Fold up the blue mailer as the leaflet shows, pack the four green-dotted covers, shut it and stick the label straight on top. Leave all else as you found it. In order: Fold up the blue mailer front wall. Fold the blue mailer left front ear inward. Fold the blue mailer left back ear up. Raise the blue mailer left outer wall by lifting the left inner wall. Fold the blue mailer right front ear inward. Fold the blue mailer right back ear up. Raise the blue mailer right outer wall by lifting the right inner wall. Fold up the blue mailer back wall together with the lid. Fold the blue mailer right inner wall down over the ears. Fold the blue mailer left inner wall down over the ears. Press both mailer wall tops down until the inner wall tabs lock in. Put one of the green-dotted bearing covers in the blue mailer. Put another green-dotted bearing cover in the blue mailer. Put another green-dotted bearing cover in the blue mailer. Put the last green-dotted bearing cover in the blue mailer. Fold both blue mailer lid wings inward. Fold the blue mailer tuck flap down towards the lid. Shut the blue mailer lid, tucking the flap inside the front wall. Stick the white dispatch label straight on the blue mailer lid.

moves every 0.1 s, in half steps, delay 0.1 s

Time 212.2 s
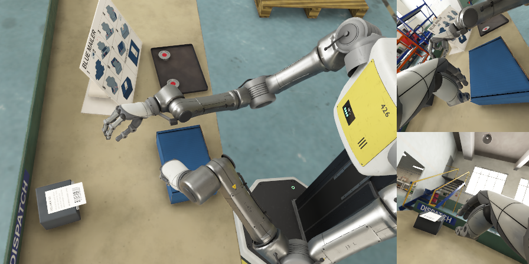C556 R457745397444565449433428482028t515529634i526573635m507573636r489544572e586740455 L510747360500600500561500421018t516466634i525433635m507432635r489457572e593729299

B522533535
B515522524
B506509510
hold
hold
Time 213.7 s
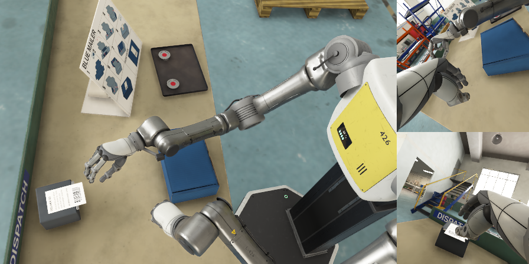C556 R450747365449566445435428475028t515529634i526573635m507573636r489544572e573740432 L507748332500600500568500426018t516466634i525433635m507432635r489457572e596729277

R486558497498500501500
R480558494
R476548492
R476532492
R480520494
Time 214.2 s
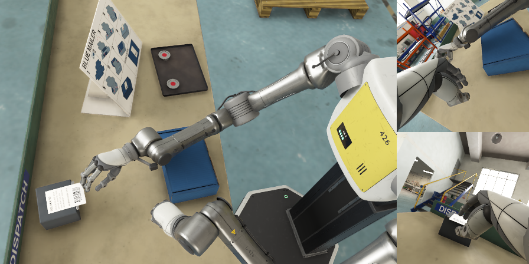C556 R445761363448565444435428476028t515529634i526573635m507573636r489544572e567736433 L507748332500600500568500426018t516466634i525433635m507432635r489457572e596729277

R491508497
hold
hold
hold
hold
hold
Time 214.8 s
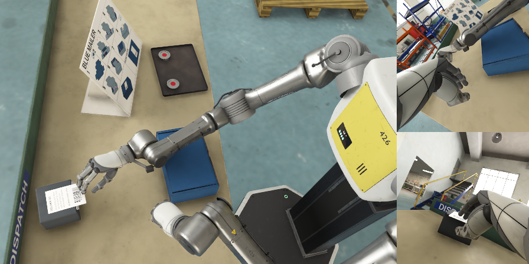C556 R442763362448565445435428476028t515529634i526573635m507573636r489544572e563732432 L507748332500600500568500426018t516466634i525433635m507432635r489457572e596729277

hold
R503496498
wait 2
R504496500
hold
R498496497
R490496492
R481494489
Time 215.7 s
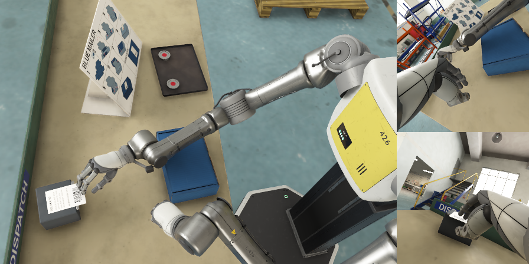C556 R442763362448565445435428476028t515529634i526573635m507573636r489544572e562732432 L507748332500600500568500426018t516466634i525433635m507432635r489457572e596729277

R474496489
R472494487
R476494489
R487494494
R497494499
